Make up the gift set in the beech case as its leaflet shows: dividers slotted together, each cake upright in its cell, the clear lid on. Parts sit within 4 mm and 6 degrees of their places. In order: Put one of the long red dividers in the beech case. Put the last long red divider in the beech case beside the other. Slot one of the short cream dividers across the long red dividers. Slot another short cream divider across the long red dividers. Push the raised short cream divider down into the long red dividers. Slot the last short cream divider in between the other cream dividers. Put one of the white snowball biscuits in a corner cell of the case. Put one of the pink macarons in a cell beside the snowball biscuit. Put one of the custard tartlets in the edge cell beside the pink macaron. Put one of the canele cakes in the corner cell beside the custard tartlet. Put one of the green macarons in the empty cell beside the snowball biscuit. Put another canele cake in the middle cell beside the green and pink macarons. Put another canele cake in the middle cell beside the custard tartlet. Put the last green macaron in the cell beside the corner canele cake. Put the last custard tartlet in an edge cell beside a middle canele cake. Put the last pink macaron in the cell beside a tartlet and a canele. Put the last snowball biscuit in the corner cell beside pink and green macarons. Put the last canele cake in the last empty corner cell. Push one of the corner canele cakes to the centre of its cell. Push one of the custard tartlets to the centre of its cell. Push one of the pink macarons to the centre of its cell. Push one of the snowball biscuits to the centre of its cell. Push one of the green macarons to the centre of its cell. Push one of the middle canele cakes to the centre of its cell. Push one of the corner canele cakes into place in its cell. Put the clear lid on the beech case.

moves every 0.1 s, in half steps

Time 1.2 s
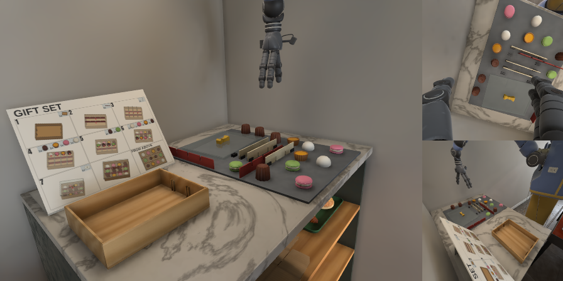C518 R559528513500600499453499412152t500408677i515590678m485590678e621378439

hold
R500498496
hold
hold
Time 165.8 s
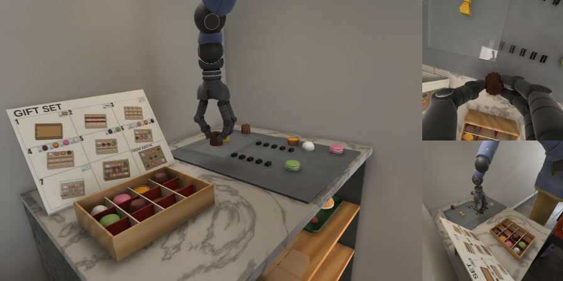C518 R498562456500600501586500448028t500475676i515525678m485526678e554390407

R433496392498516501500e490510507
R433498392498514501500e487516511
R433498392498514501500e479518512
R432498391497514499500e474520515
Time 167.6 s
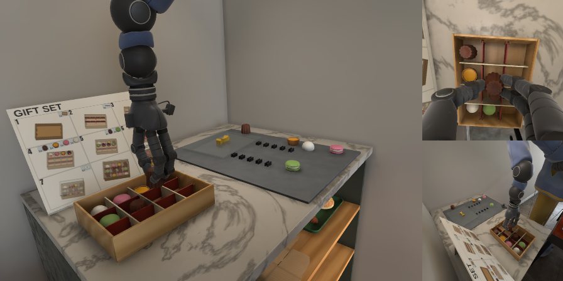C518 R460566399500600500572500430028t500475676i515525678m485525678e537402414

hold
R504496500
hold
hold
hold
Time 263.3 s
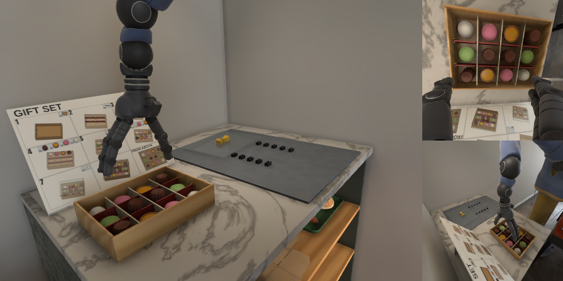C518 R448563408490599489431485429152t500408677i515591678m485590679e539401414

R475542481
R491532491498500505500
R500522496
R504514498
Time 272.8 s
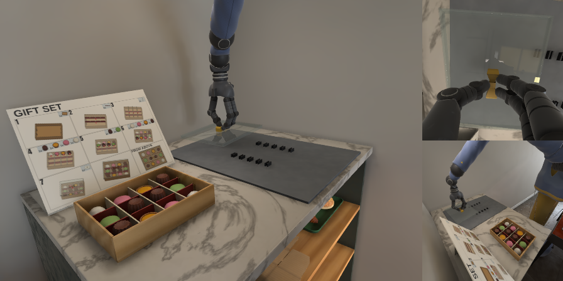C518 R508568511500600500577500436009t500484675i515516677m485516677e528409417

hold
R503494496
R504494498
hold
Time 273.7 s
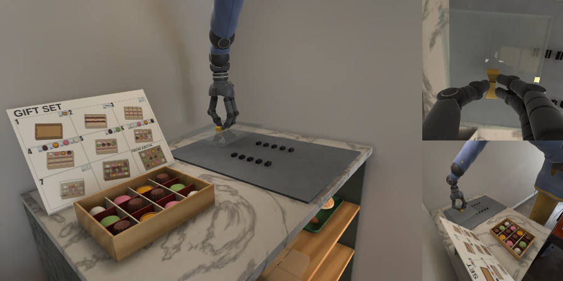C518 R508567509500600500577500436009t500484675i515516677m485516677e528408416

R500492446
R498488419501502502500
R492488399
R489488396
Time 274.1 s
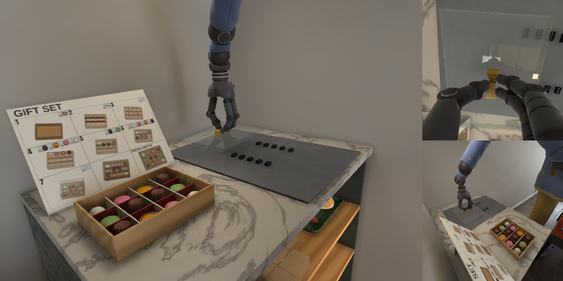C518 R506566492500600501576501436009t500484675i515516677m485516677e529398410

R483490397497502499500t500520491
R478492397
R474494399498502501500
R471492401
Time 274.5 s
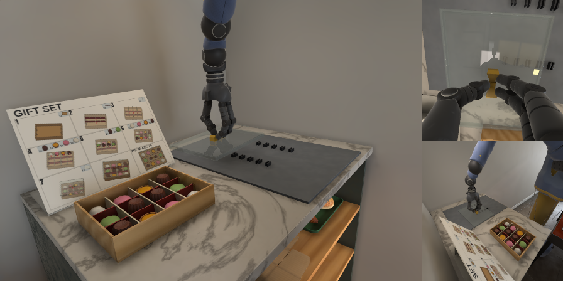C518 R501565470499600501576501434009t500484675i515516677m485516677e529389404

R465492401498502501500
R460492401
R457494403498504501500
R453496405e478492486
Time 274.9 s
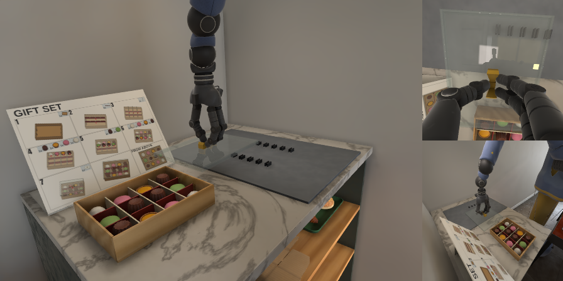C518 R492564450499600501574501433009t500484675i515516677m485516677e528382398

R451496410500502500500e474494488
R447496410499502498500e476498492
R445496411e479502495
R447496410498502501500e478502495
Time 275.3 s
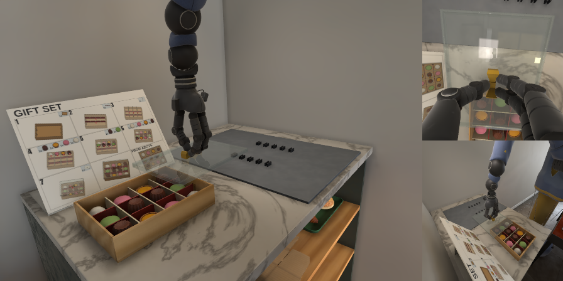C518 R480565431500600501573501432009t500484675i515516677m485516677e523380394

R447494410e476502496
R445494411499502503500e474504497
R445496411e472508498
R447496410500502500500e470512499
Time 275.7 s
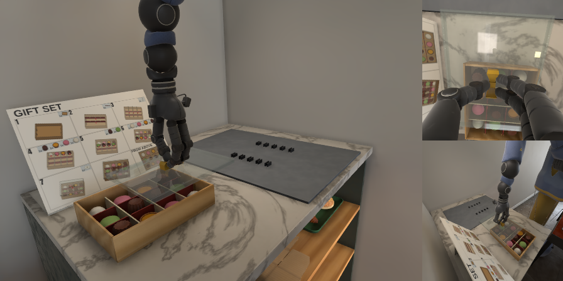C518 R468564413499600501572501431009t500483675i515516677m485516677e518378392

R447496410e468512498
R448496412498502501500e463514498
R455496422e468512498
R467496443
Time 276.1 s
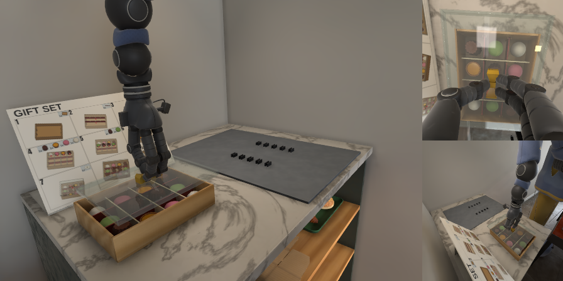C518 R457564396500600501572501430009t500483675i515516677m485516677e511379390

R481496467
R495494485
hold
hold
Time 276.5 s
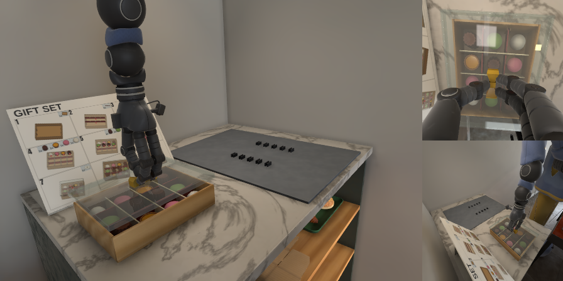C518 R455564393499600501572501430009t500483675i515516677m485516677e509380390

R502496499
hold
Rt500519491m500482492
R502498499
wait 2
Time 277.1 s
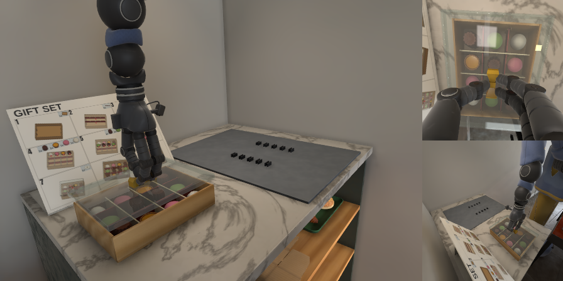C518 R455565393499600500572501430009t500483675i515515677m485515677e509380390

hold
R504504500
R506512499500502500500
R504516500
R504514498
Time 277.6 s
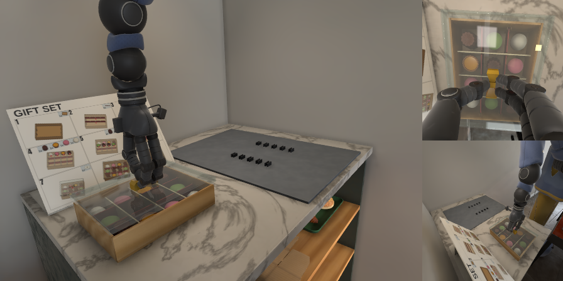C518 R455567393499600500571501430009t500483675i515515677m485515677e508382392

R504514498
R504512498
R502510499
R501508497
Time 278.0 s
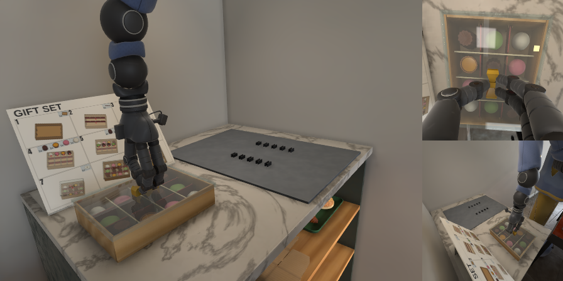C518 R456571393499600500571501430009t500483675i515515677m485515677e507385394

hold
R504500498
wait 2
Rt500510496i500492497m500491496
Rt500499500i500499500m500499500
Rt500499500i500501500m500501500
Rt500498500i500503500m500503500
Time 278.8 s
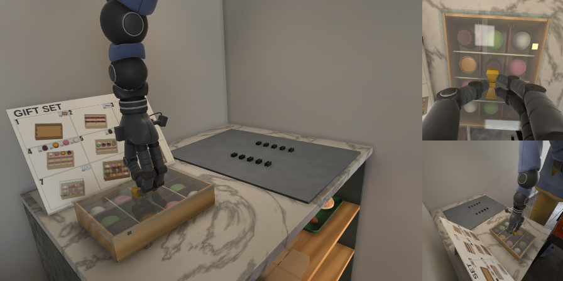C518 R456572393499600500571501430012t500481675i515516677m485516677e507386394

Rt500497500i500504500m500504500
Rt500492500i500510500m500509500
Rt500481501i500519501m500517501
Rt500475501i500530501m500525501
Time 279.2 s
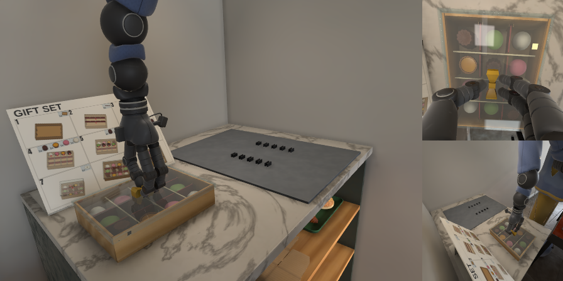C518 R456572393499600500571501430029t500473676i515524677m485524677e507386394

Rt500472501i500537500m500530501
Rt500472501i500545497m500539499
Rt500474500i500546493m500544496
Rt500481499i500528496m500539494
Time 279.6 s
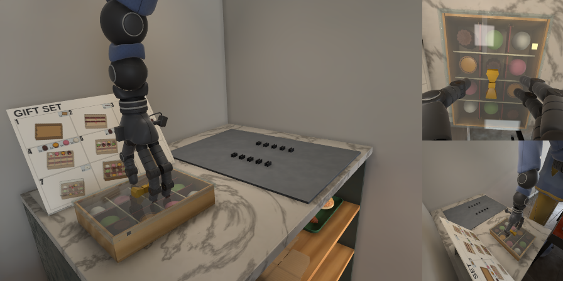C518 R456572393500600500571500430107t500439677i515572676m485565678e507386394

Rt500489499i500503501m500520497
Ri500489505m500496502
Rm500487504
Ri500493502m500487503
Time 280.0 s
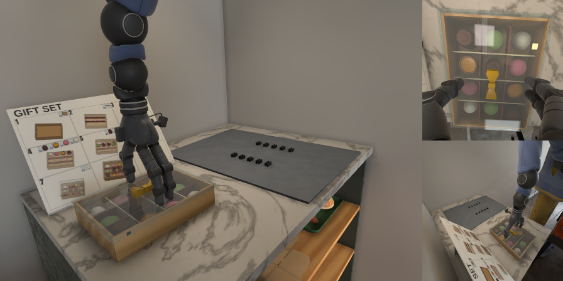C518 R456572393499600500571501430125t500429676i515575677m485578676e507386394

R502490499i500495501
R502480499
R503464496e505478484
R505448493e521472483
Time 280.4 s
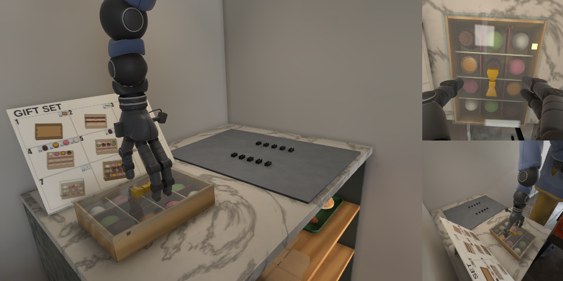C518 R456568393499600500571501430120t500428676i515570678m485571677e508383392

R510436488e555478502
R517430480499500498500e585490523
R522428478e597500530
R526428471e597506530
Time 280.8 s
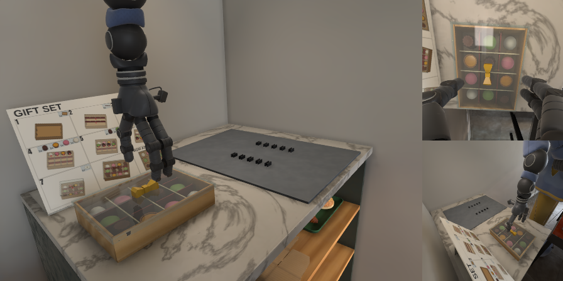C518 R458554390499600500571500430120t500428676i515570678m485571678e525378393

R522438473e582514531
R516454479e554512523
R509474487e521508510
hold
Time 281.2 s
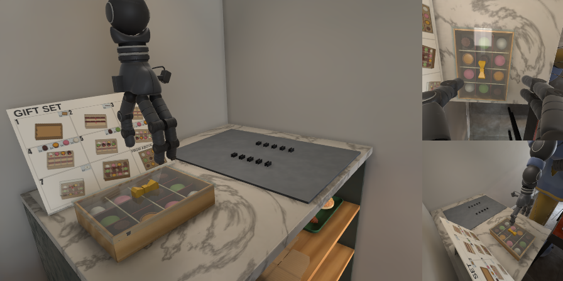C518 R462545386500600500571500430120t500428676i515570678m485571678e539379397

R503496496
hold
hold
hold
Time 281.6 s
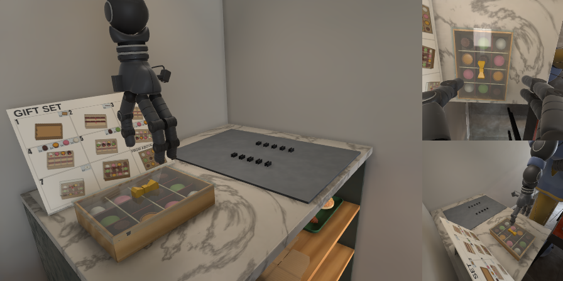C518 R462544386500600500571500430120t500428676i515570678m485571678e539378397

hold
R503496496
hold
hold
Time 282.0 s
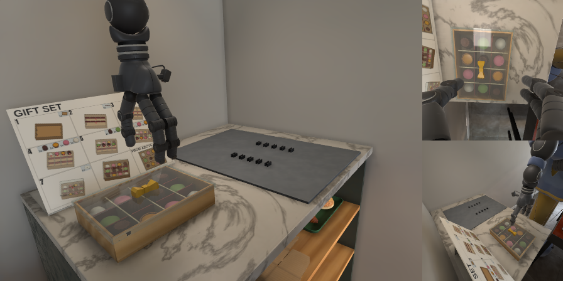C518 R462544385500600500571500430120t500428676i515570678m485571678e539378396

hold
hold
hold
hold
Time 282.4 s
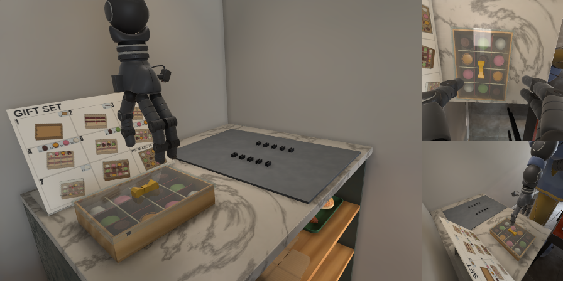C518 R462544385500600500571500430120t500428676i515570678m485571678e539378396

done
